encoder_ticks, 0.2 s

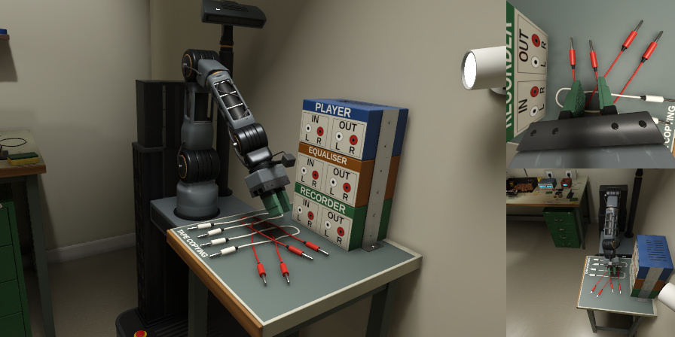R joints 2 -5 130 24 22 -34, 472 11 92, 56 13 -82, 22 -98 0, 23. Torso joints 392. Base. Camera 1090 -531 431, -77 57 -28, 58 81 6
2074,1996,3528,2316,2295,1658,23,392,0,0,2048

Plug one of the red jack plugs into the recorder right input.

2074,1986,3519,2298,2312,1676,23,369,0,0,2048
